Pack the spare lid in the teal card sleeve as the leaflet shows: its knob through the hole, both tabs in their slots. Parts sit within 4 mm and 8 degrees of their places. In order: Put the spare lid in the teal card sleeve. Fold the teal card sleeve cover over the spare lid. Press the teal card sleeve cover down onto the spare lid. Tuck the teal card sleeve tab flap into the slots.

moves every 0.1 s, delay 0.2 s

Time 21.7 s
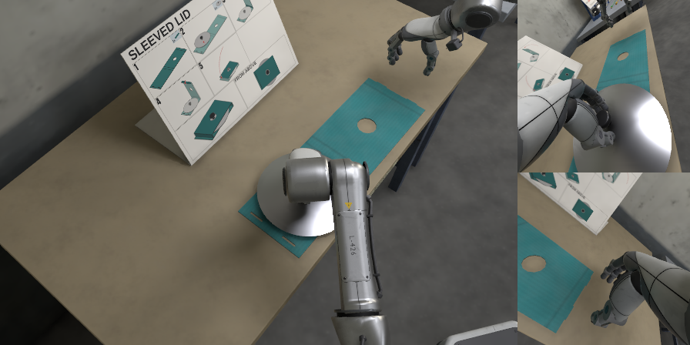C557 R591715464508600496421508561069t512509634i525593635m506594635r489594631e694664440 L525727385500600500491500400044t514479634i525420635m507419635r489419631e548696279

R499512498 L479481492510504498500t498510500i500490500m500490500r500490500
R499512498 L468492487515506497500
R499513498 L462500486517507497500
R500513499 L460505485518507497500
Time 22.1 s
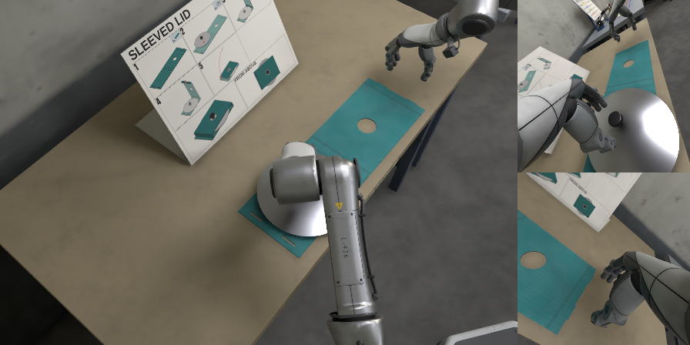C557 R591720464508600496421509561069t512509634i525593635m506594635r489594631e694666440 L520718383502600509487509401065t512490634i525408635m507408635r489408631e546693277

R500513499 L460506486518507497500
R500512499500501500500 L466509488516506497500
R500511499 L474512490512504498500
R500506499 L487515494507502499500
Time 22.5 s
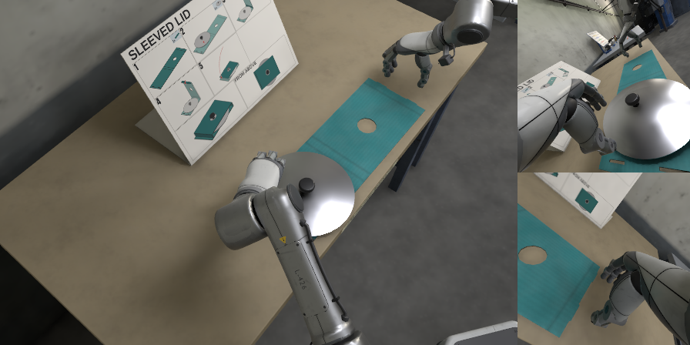C557 R591726464508600496422509561069t512509634i525593635m506594635r489594631e694669440 L504720379509594533478534409069t512492634i525406635m507407635r489406631e546696273

R501502499 L496516497
L501514498
L501511498
R500498498 L501506498
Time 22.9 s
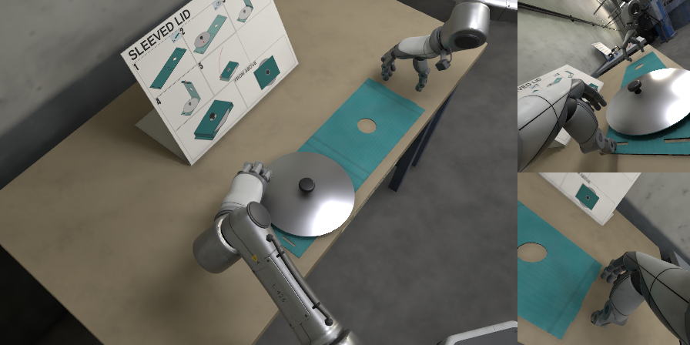C557 R591729464508600496422509562069t512509634i525593635m506594635r489594631e693670440 L498726378511591541476542413069t512492634i525406635m507407635r489406631e547697276

hold
hold
Lt499503500
Lt499504500
hold
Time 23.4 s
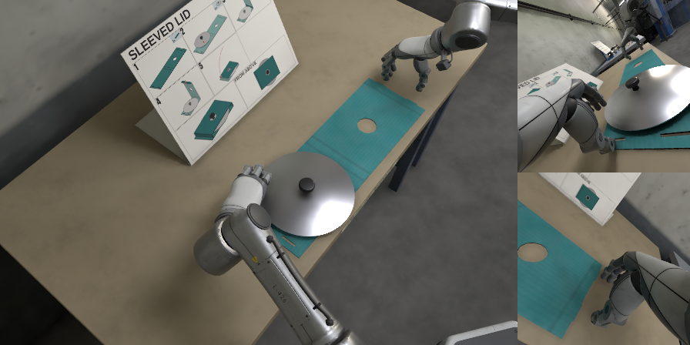C557 R591729464508600496422509562069t512509634i525593635m506594635r489594631e693670440 L498728377511591540476542412067t512489634i525406635m507407635r489406631e547698276

R500499500
Lt499505500
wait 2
R500502499 Lt499506500
R500506499 Lt499506500
R500508499 Lt499506501
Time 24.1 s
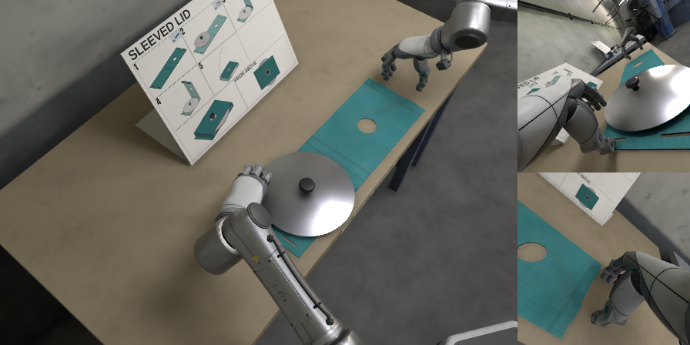C557 R591729464508600496422509562069t512509634i525593635m506594635r489594631e693670440 L498728377511591540476541412067t512490634i525406635m507407635r489406631e547697276

R499507499 Lt499506501
R498504498 L501505499
R497501496 Lt499507500
R496501495
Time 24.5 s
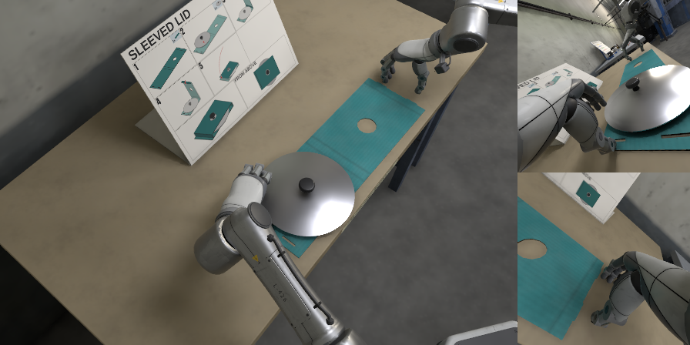C557 R591732464508600496422509562069t512509634i525593635m506594635r489594631e693672440 L498727377510591540476541412068t512490634i525406635m507407635r489406631e547697276

R496500495
R497498496
R498495496 Lt499508499
R500495497497501506500
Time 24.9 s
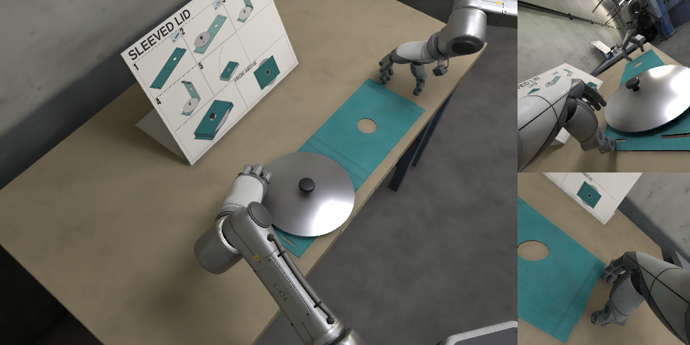C557 R590732463507600496422508562068t512509634i524593635m506593635r489594631e692672440 L498727377510591540476541412068t512491635i525406635m507407635r489406631e547697277

R501495497495502512500i502501500
R503496498494502515500
R502497498493502516500i503501501 Lt499507499
R502498497493502516500 Lt499507499
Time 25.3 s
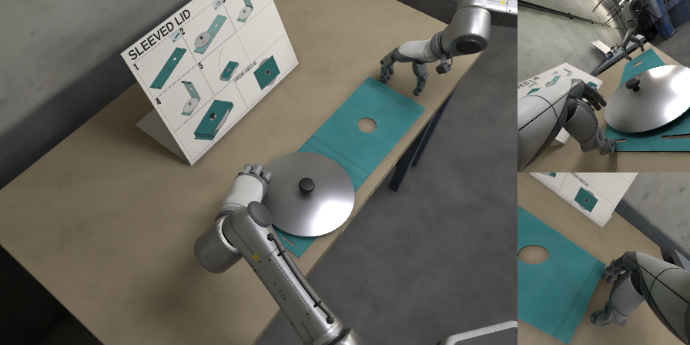C557 R590731463500600493423505564069t512509634i523593635m506594635r489594631e696672440 L498727378510591540476541412069t512491634i525406635m507407635r489406631e547697277

R501498497493502516500i504500500
R501497496493502516500
R500498496493502516500i504499500
R500499496493502516500
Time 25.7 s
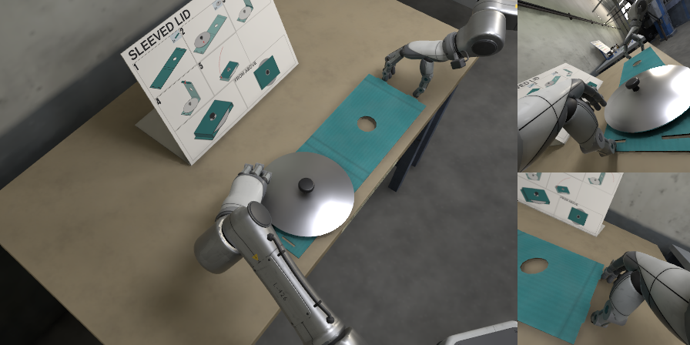C557 R590730463478596484426494567069t512508634i524595636m506594635r489594631e705675440 L498727377510591540476541412070t512492633i525406635m507407635r489406631e547697277

R499499496493503516500
R499499495493506516500i503498500 Lt499505500
R498500493493508515500
R497501492492510515500
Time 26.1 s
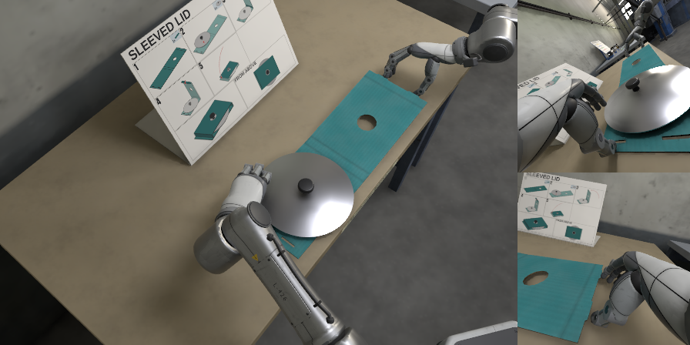C557 R589729462457587477431485571069t512508634i525594636m506594635r489594631e713678439 L498727377510591540476541412070t511493633i525406635m507407635r489406631e547697277

R496501491492510515500i501498500 Lt499504500
R496501490492510514500
R495497490493509513500
R495485491495506509500i500498500
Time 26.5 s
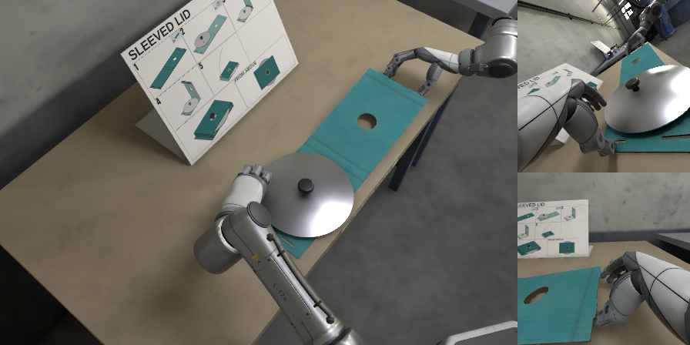C557 R588729460436573476446480582069t512508634i526594635m506594635r489594631e718680438 L498727377510591540476541412070t512493634i525406635m507407635r489406631e547697277

R496471494
R495460493i499499500
R493456490i499501500 Lt499504500
R490454488i499501500
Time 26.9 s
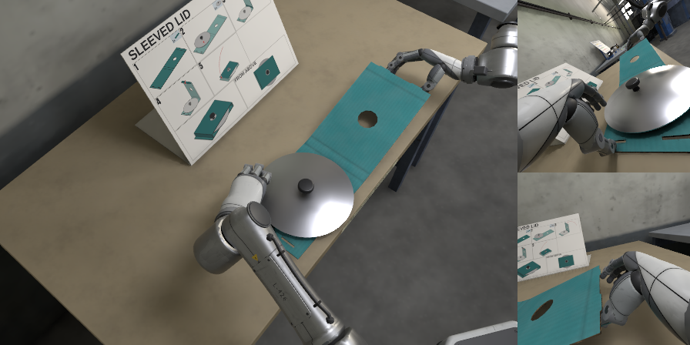C557 R586723458425563477456480587068t512508634i527592635m506594635r489594631e720686436 L498727377510591540476541412070t512493634i525406635m507407635r489406631e547697277

R487453484i499501500 Lt499503501
R484453480
R481453476
R477456473 L502506499
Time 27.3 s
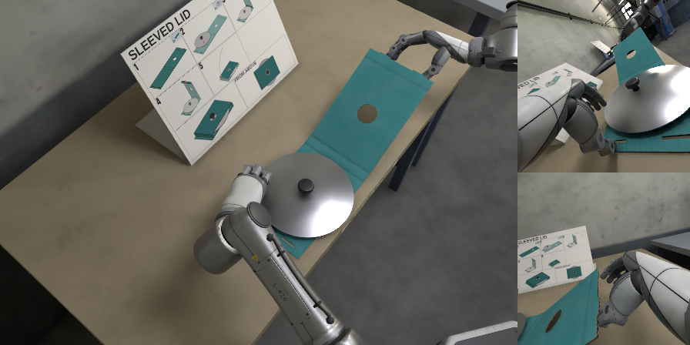C557 R582705453426563477456479587069t512508634i525593635m506594635r489594631e718678438 L498727377510591540476541412070t512492634i525406635m507407635r489406631e547697277

R474459470 L502504499
R472469467 L502495499
R471480464 L504482500502501499500
R473490465 L508465501504501498500t500501499
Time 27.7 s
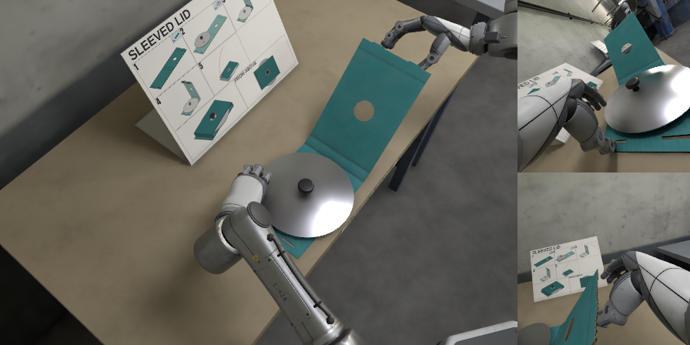C557 R574687443426563477456480587069t512508634i525593635m506594635r489594631e708675440 L498727377510591540476541412069t512492635i525406635m507407635r489406631e547697277

R476493468 L515454503506502497500t500498499e495489495
R480497473501501500500 L524455505509504496500t501497499
R482499477t500499500 L531460509512506495500t500498500
R486501482 L536466511514507493500
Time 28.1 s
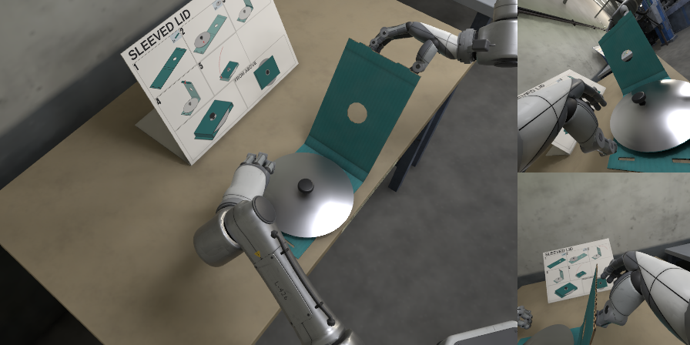C557 R562681430426563477456480587068t512509634i525593635m506594635r489594631e693677440 L501716379513589543476545414071t511494634i525406635m507407635r489406631e546695274

R489502486 L538469512515508492500
R493502490 L540470513515508492500
R496500493 L540470514515508493500
L540470513515508493500
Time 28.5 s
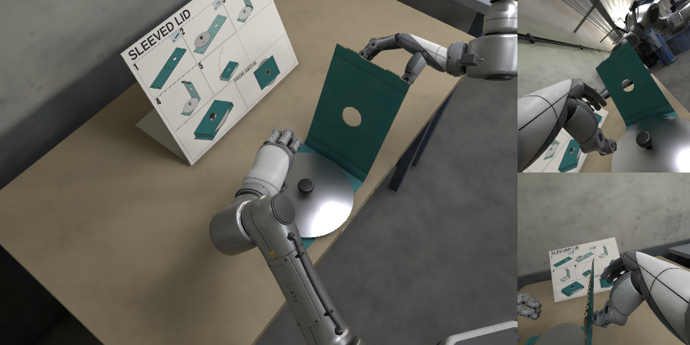C557 R556682422426563478456479588069t512508634i525593635m506594635r489594631e684679439 L515701384524579557473561426069t512492634i525406635m507406635r489406631e546699272

L540471513516508492500
L540471513516508492500
L540471514515508492500e513511519
L539472516514507493500e513508521
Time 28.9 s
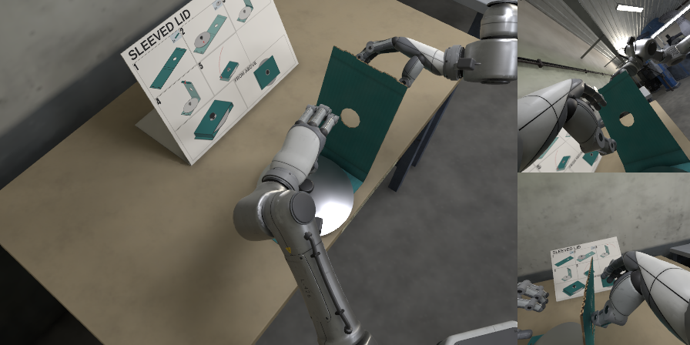C557 R555682421426563478456479588069t512508634i525593635m506594635r489594631e683679439 L532688390538563568472578444069t512492634i525406635m507406635r489406631e550705276

L539475518513506493500
L536482522510505495500
L532489524506503497500
L524494521
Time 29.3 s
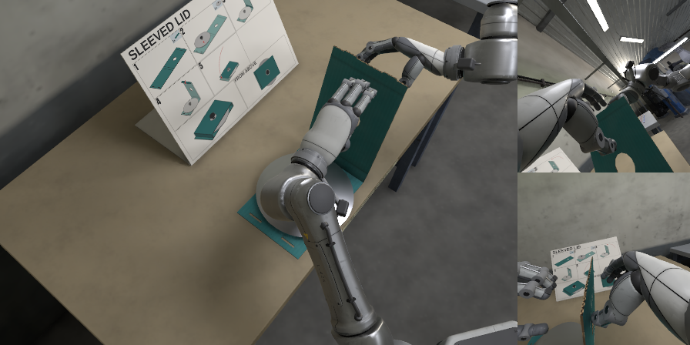C557 R555682421426563478456479588069t512508634i525593635m506594635r489594631e683679439 L548676397550544574476590463069t512492634i525406635m507406635r489406631e555710284

Rt500499500 L517498515
L508499507
L503499502
hold
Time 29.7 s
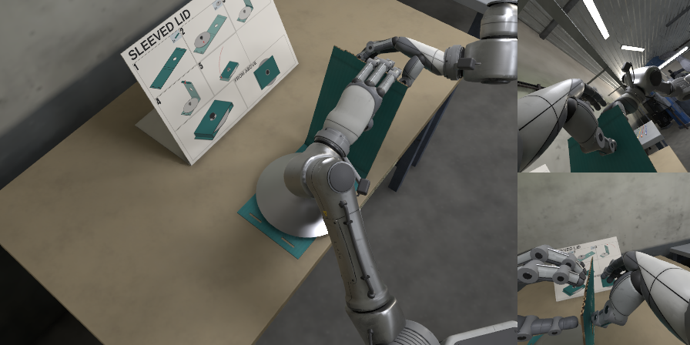C557 R555682421426563478456479588069t512508634i525593635m506594635r489594631e683679439 L558673406553539575477592468069t512492634i525406635m507406635r489406631e560711291

L501499498
hold
hold
hold
